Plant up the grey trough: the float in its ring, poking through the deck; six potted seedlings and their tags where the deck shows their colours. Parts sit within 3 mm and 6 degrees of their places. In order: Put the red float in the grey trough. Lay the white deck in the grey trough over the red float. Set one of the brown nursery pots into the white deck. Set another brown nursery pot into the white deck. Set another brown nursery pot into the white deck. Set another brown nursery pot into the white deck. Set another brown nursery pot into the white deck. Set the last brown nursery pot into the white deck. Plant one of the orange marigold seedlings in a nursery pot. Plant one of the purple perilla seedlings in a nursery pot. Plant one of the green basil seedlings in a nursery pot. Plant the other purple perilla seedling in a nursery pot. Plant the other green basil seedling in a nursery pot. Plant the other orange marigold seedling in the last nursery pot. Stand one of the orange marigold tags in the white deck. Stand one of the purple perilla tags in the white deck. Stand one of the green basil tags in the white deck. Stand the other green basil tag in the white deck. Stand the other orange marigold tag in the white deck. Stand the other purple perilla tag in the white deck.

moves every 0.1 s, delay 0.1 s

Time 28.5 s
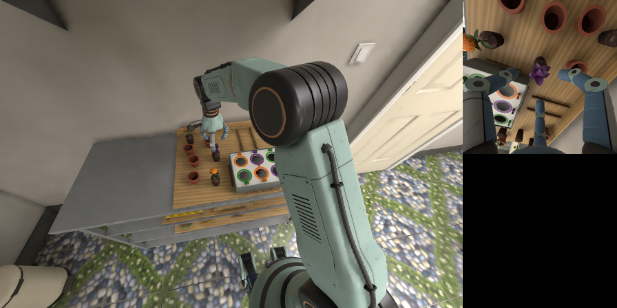C553 R472629370500600499500501600066t500456646i534520646m466520646e519539300

R447506516501505500500i504502501
R449511515500504501500
R453518513500503501500
R462524511501503501500
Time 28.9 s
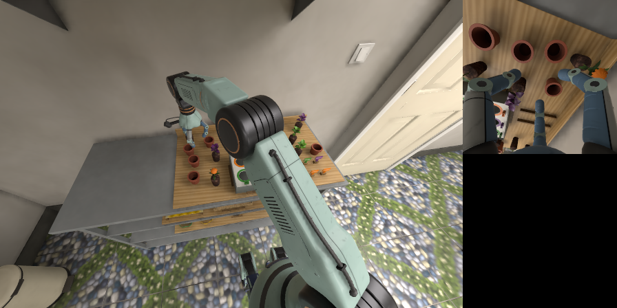C553 R454633375500600499506501600069t500457647i537521647m463521647e505559307

R473528508501503501500
R484529506
R492526503
R496520501
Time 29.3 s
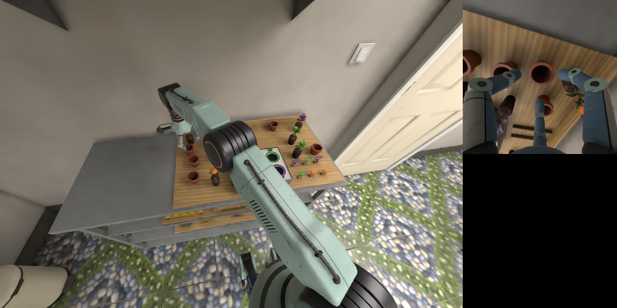C553 R445645378500600500509500600070t500457647i537521647m463521647e499574310

R498511501
hold
R501500500
hold
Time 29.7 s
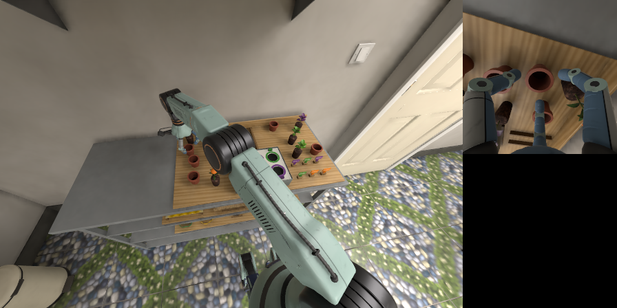C553 R445648378500600500509500600070t500457647i537521647m463521647e499575310

R500500500
R500501500500501500500t500505500i495498500m504498500
R501507501
R502513501t500505500i495498500m504498500
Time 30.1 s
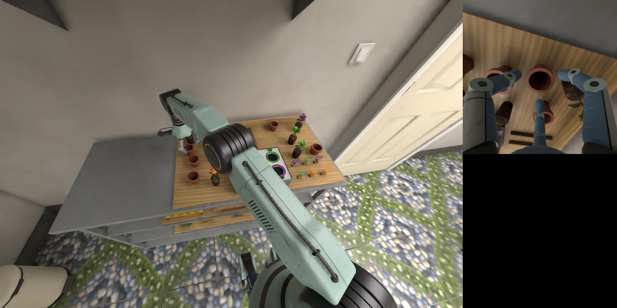C553 R445649378500600500509500600064t500460647i534520647m465520647e499575311

R502513500t500505500i495497500m505497500
R501508500t500505500i495497500
Rt500505500i495497500m505497500
R500501500t500505500i495497500m505497500
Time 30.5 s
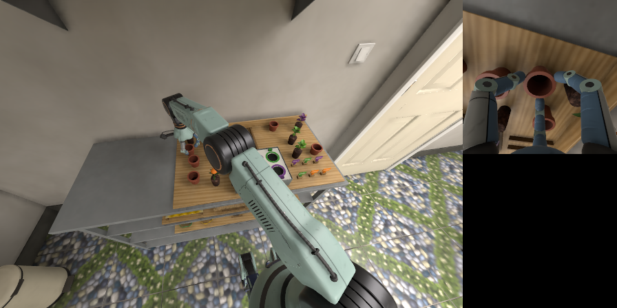C553 R445653378500600500509500600053t500466647i529517647m470517647e499576311

Rt500501500i500499500
Rt500504499i495496498m505497498
Rt500508497i489493496m510494496
Rt500512496i484491494m514492494
hold
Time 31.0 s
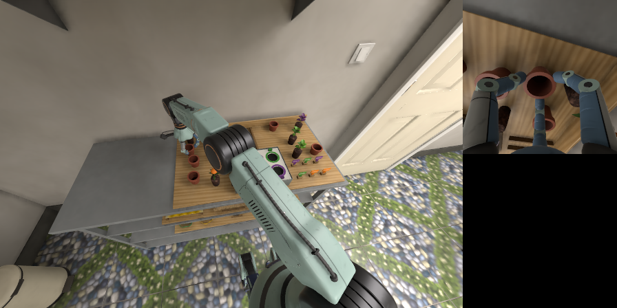C553 R445653378500600500509500600049t500467646i528516647m472516646e499576311

hold
R500490500m513493496
R501479500
R504468499500501500500
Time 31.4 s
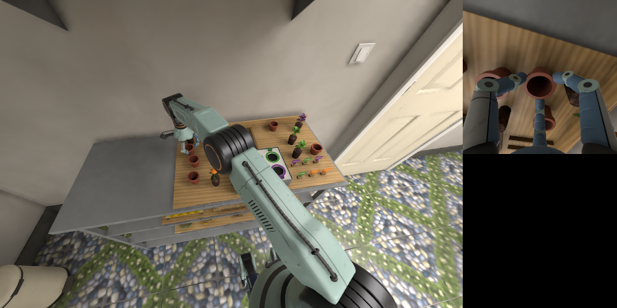C553 R446650378500600500509500600048t500467646i528516646m472516646e499574311

R508462498
R516458497500501500500
R525456494500502500500
R535460492500502500500
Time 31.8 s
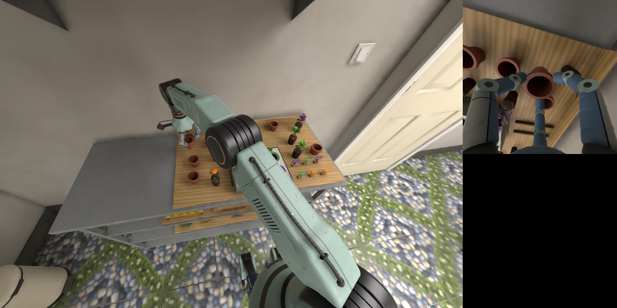C553 R451634377499600501511500599049t500467646i527516646m472516646e505560307

R543468490499502500500
R547477489499503500500
R550483489499503499500
R552489488499503499500
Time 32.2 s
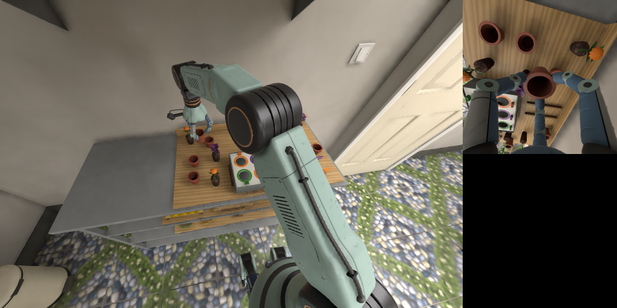C553 R470621372499600500515500599049t500467646i527516646m472516646e519540300

R552493488499503500500
R553496488499503500500
R554498488499503499500
R553500488500503499500
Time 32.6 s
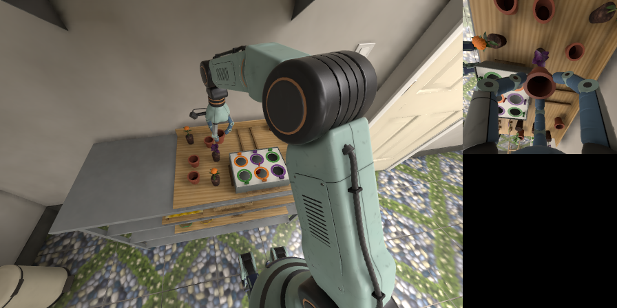C553 R493618367498600500519501598049t500467646i527516646m472516646e531528293

R553501488500503499500
R552505488499503499500
R550511489499503500500i486492495m513492495
R543519490499503500500
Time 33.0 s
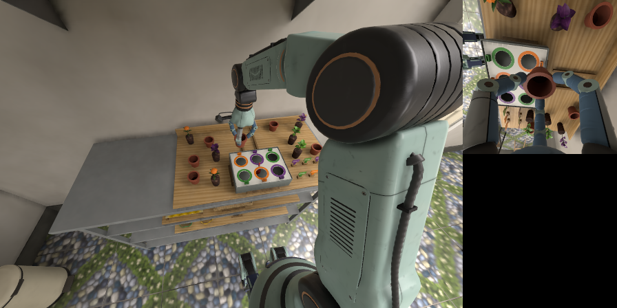C553 R516620362499600499523501597049t500467646i527516646m472516646e541522286

R535524492500502499500
R522526495500501499500
R513526497
R507523498
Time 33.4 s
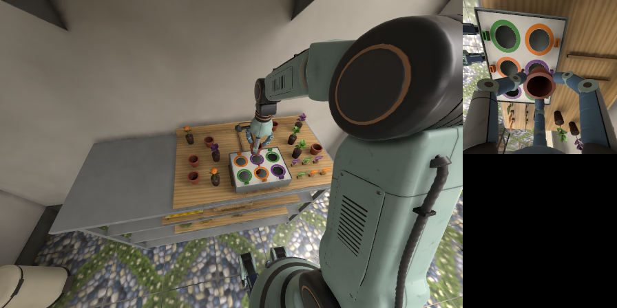C553 R529630358498600499526501597048t500467646i527516646m472516646e544522288

R503517499500501499500
R501509500
R500503500
hold
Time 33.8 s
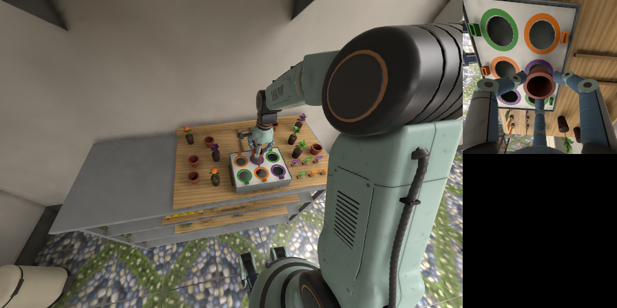C553 R530637358499600499527501596049t500467646i527516646m472516646e543524290

hold
R500508500501500501500
R500517500
R500521500500500501500
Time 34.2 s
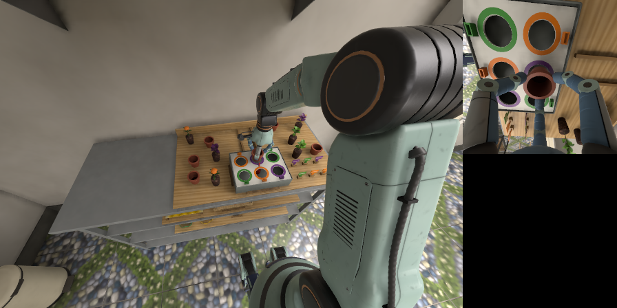C553 R530640358498600499527501596049t500467646i527516646m472516646e543525292

R500521500
R500517499
R500511500
R500506500
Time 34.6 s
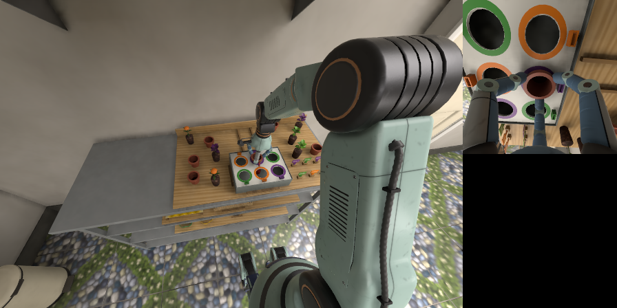C553 R530648358498600499527501596048t500467646i527516646m472515646e543527295

hold
hold
Rt500506499i493495498m506497499
R500501500t500501500i500500501m501500500
R500500500t500498500i502501500m498501500
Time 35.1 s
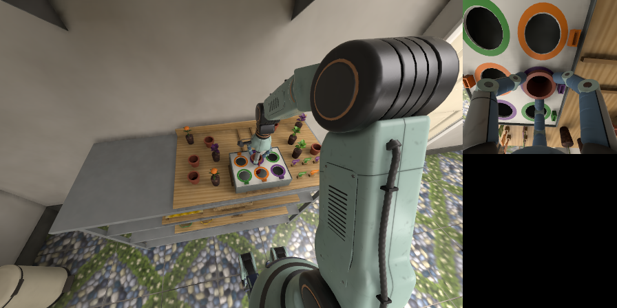C553 R530648358498600500527501596049t500467647i528516647m472515646e543527295

R500498500t500496500i503502500m497502500
R500491500t500491499i509505499m492505500
R498483501t500491500i509505500m491505501
R493475503t500495500i506504500m494504501
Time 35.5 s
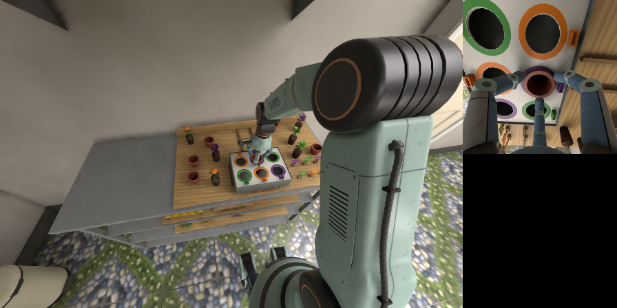C553 R530645358498600499527501596062t500460646i533519647m467519646e543526293

R487471508
R475474515500501500500
R464480521
R458488524500501500500
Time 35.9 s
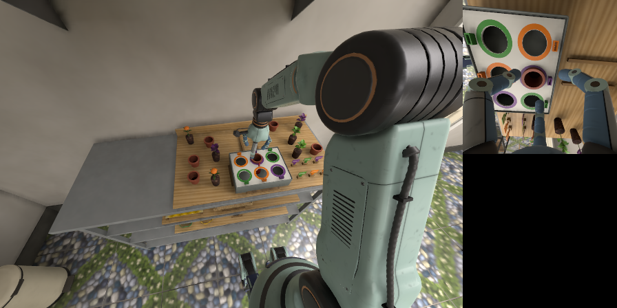C553 R522634363498600500527501596070t500457647i537522647m462521647e540526293

R455493526500502500500
R454496526500502500500
R454496526500502500500
R455498526
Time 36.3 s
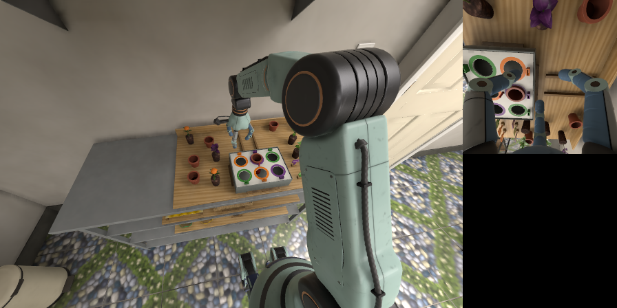C553 R502630374499600499530501595070t500457647i537522647m462521647e530536301

R455501526501502500500
R456507525
R458514524501501500500
R465521520501501500500
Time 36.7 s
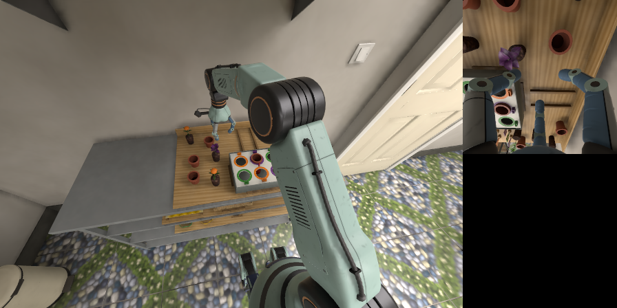C553 R483632385500600500533501595070t500457647i537522647m462521647e519553311

R473526516
R482529511500501501500
R489528507
R494524504501501500500
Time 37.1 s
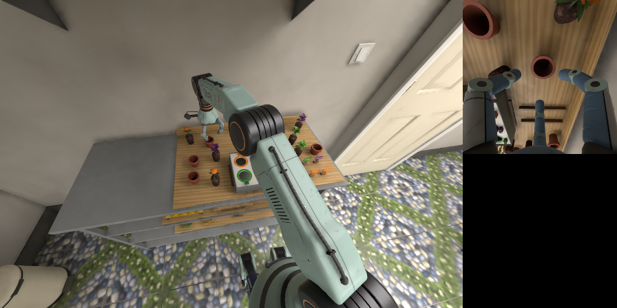C553 R472643391500600499534501594070t500457647i537522647m462521647e513569317

R498518501
R499510500
hold
hold
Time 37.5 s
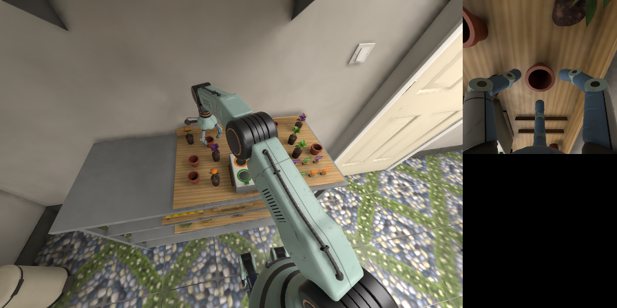C553 R471649392500600500535500594070t500457647i537522647m462521647e512571317

hold
R500505500t500505500i496497500m505498500
R499510500
R498510500t500505500i496497500m505497500
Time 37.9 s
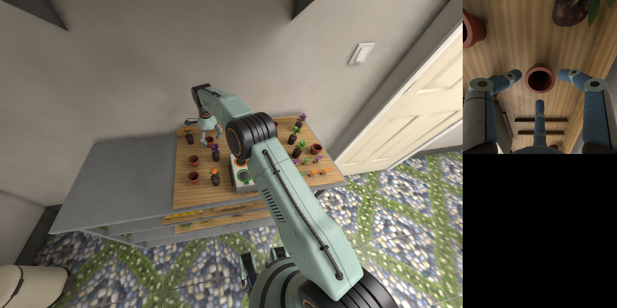C553 R471652392500600500535500594064t500460647i535520647m465520647e512572318

R499506500t500505500i495497500m504497500
Rt500505500i495497500m504497500
Rt500505500i495497500m505497500
Rt500505500i495497500m505497500
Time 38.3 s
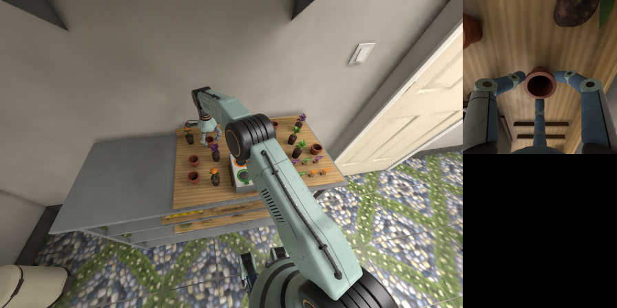C553 R471653392500600500535500594053t500466647i530517647m470517647e512573318

Rt500501500i499500500m501500500
Rt500504499i494497498m506497498
Rt500509497i488493496m511494496
Rt500512496i485491494m515491494
hold
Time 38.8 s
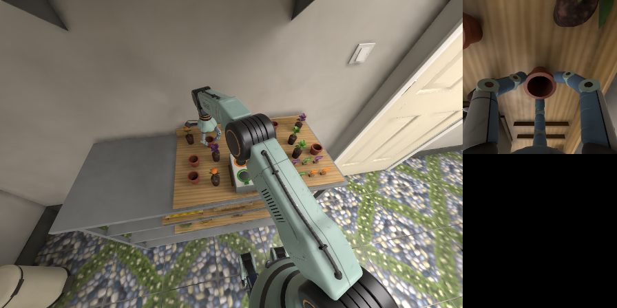C553 R471653392500600500535500594050t500467646i529516647m471517646e512573318

R500498500
R500490500
R501480499
R505470496
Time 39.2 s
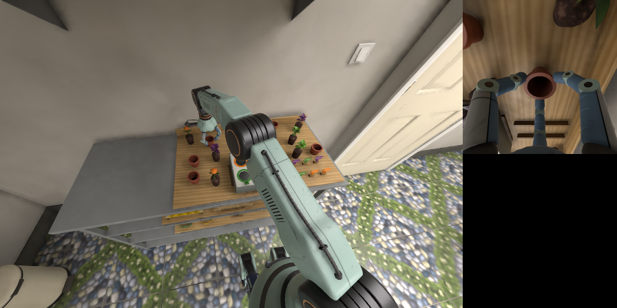C553 R471650392500600500535500594049t500468646i528516646m472516646e512570317

R510464492
R518463485499501500500
R527465478499502500500
R534470472
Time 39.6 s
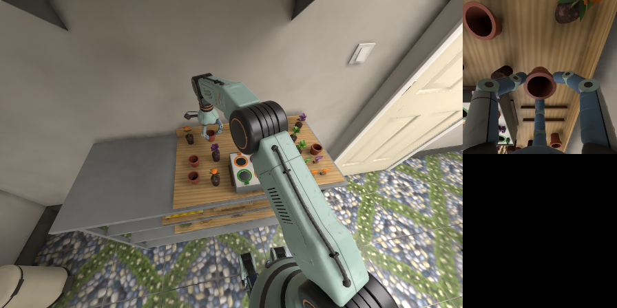C553 R477635387500600500535500594049t500468646i528516646m472516646e518553311

R538477467499501500500
R540485466499502500500
R541490465499502500500
R541494465499502500500
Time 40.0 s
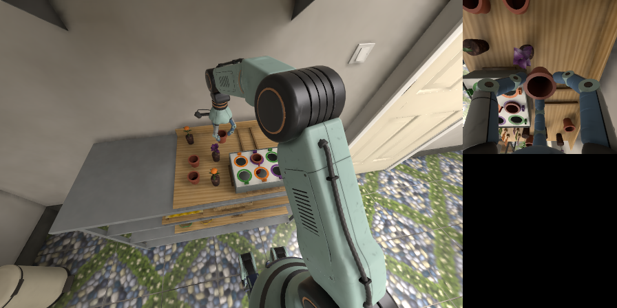C553 R493626373499600500538500593049t500468646i528516646m472516646e530532298

R542495465499502499500
R542495465499502499500
R542496465
R541498466499502500500
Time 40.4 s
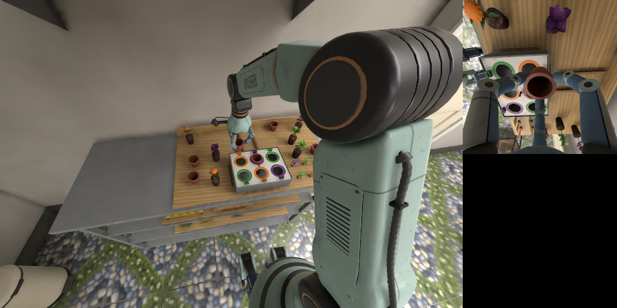C553 R512624357499600500540500592049t500468646i528516646m472516646e539520284

R541500466
R536507469499501499500
R530514475499501499500
R521520483
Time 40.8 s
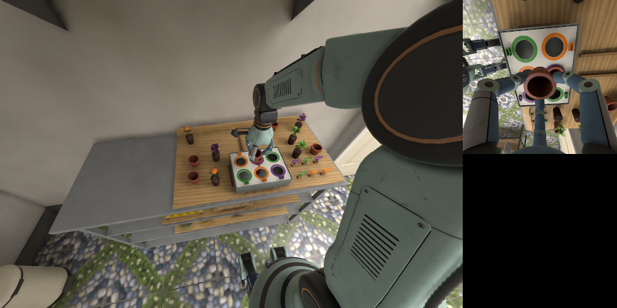C553 R528626343498600500542501591049t500468646i528516646m472516646e545515274

R513523489499501499500
R507522494
R503517498
R501509499
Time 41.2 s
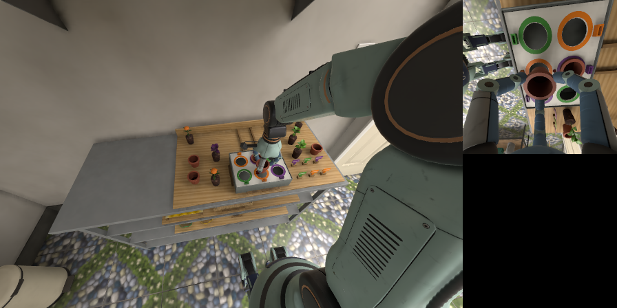C553 R534636339499600499543502590049t500468646i528516646m472516646e546516276

hold
R500500500m513492496
hold
R500502501
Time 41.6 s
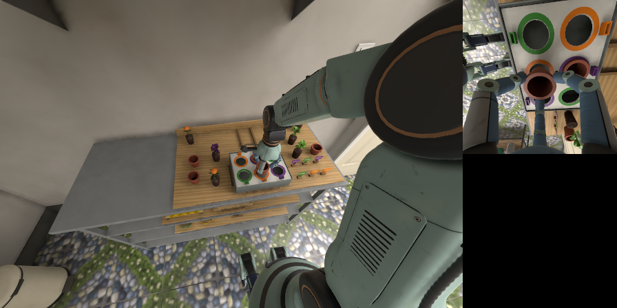C553 R534637339499600499543502590049t500468646i528516646m471516646e546516277

R500508501
R500515500500500501500
R500520500
R500520500
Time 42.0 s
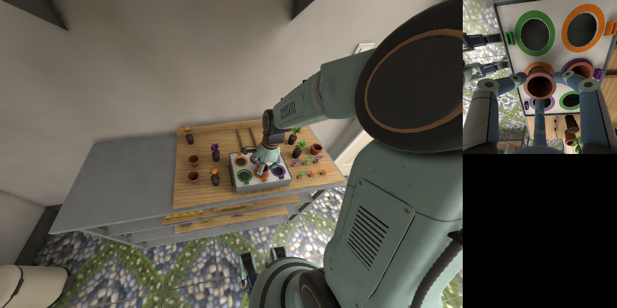C553 R534643339498600498543502590049t500468646i528516646m471516646e545518281

R500517500
R500512500
R500506500
hold
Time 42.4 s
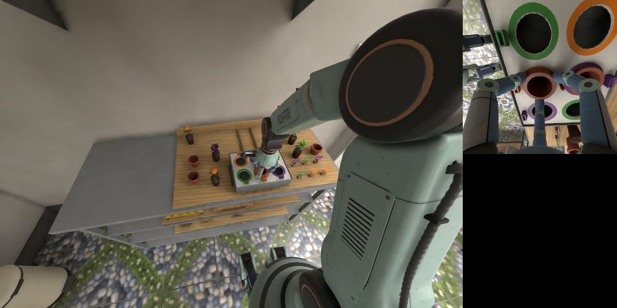C553 R534648339499600499543502590049t500468646i528516646m472516646e544520284

hold
Rt500506498i493497498m506496498
R499501500t500499500i500500501m500500501
R499500500t500498500i502501500m498501500
R500498500t500496500i504502500m496502500
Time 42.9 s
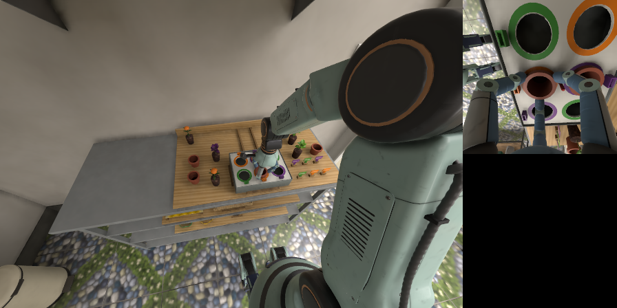C553 R534648339499600499543502590052t500466646i529516647m471516646e544520284

R500493500t500491500i508505500m492505500
R500485500m492505500
R500477500m495503500
R500472500
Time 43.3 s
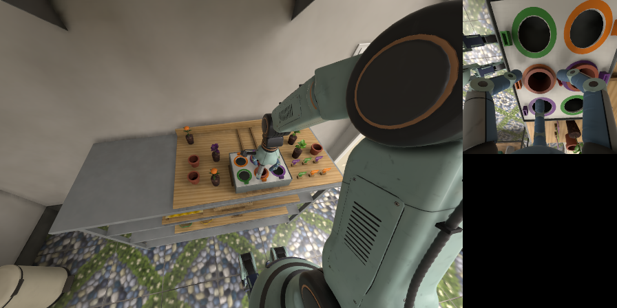C553 R534642339498600499543502590069t500457646i536521647m463521646e545518280

R500471500
R500472500
R500477500
R500482500
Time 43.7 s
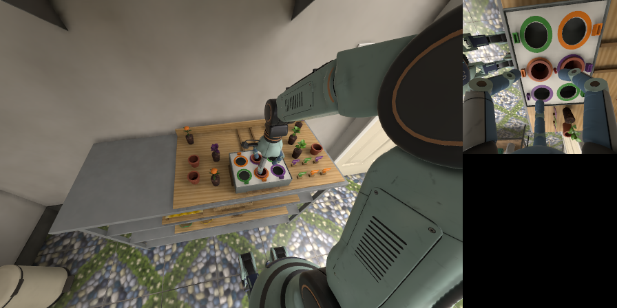C553 R534630339498600499543502590070t500457646i537521647m463521646e547514272

R499490501
hold
hold
hold
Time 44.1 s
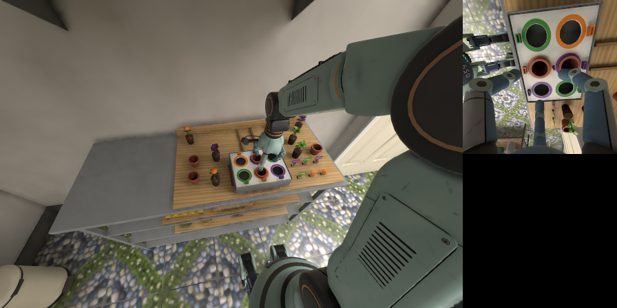C553 R533627339498600499543502590070t500457646i537521647m463521646e547514271

hold
B500497500
B500491500
B500484500
B500478500
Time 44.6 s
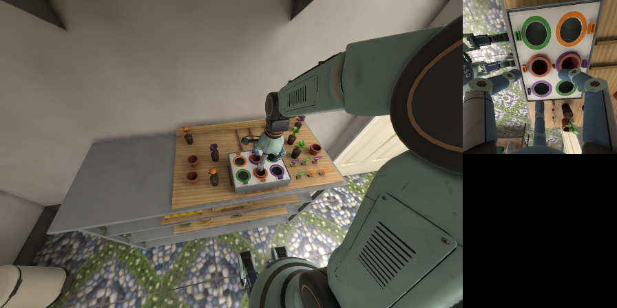C553 R534627339499600499543502590070t500457646i537521647m463521646e547514271

R502500500 B500474500
B500470501
B501467501
B501466500
